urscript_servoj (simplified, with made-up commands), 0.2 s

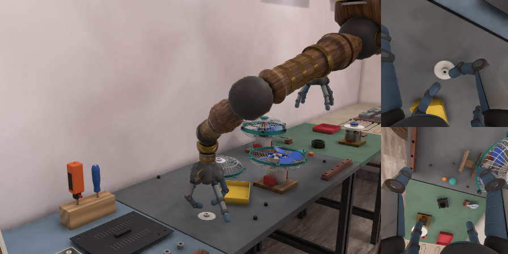R joints 86 87 -97 115 85 -85 59, 533 -520 299, -1 0 -100, 86 -50 -1, 195, tips 0 -111 179, 110 0 179, 0 109 179, -110 0 178. L joints 80 74 -122 109 62 -67 -73, 500 441 43, 0 0 -100, 39 92 0, 34, tips 0 27 163, 146 0 157, 0 -27 162, -144 0 159. Torso joints 474. Base. Camera -298 1415 653, 65 -72 -24, -74 -67 0
right: servoj([1.5014, 1.5261, -1.6981, 1.9994, 1.4815, -1.4750, 1.0336])
right: rq_move(0)
right: set_thumb([0.000, -0.111, 0.179])
right: set_index([0.110, 0.000, 0.179])
right: set_middle([0.000, 0.109, 0.179])
right: set_ring([-0.110, 0.000, 0.178])
left: servoj([1.3941, 1.2937, -2.1356, 1.9083, 1.0887, -1.1623, -1.2736])
left: rq_move(211)
left: set_thumb([0.000, 0.027, 0.163])
left: set_index([0.146, 0.000, 0.157])
left: set_middle([0.000, -0.027, 0.162])
left: set_ring([-0.144, 0.000, 0.159])
set_torso([0.474])
set_base([0.000, 0.000, 0.0000])

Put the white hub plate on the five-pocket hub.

right: rq_move(4)
right: set_thumb([0.000, -0.102, 0.179])
right: set_index([0.106, 0.000, 0.180])
right: set_middle([0.000, 0.106, 0.179])
right: set_ring([-0.105, 0.000, 0.179])
left: servoj([1.3915, 1.2930, -2.1381, 1.9055, 1.0884, -1.1602, -1.2812])
left: rq_move(210)
left: set_middle([0.000, -0.027, 0.163])
left: set_ring([-0.146, 0.000, 0.157])
set_base([0.000, 0.000, 0.0002])
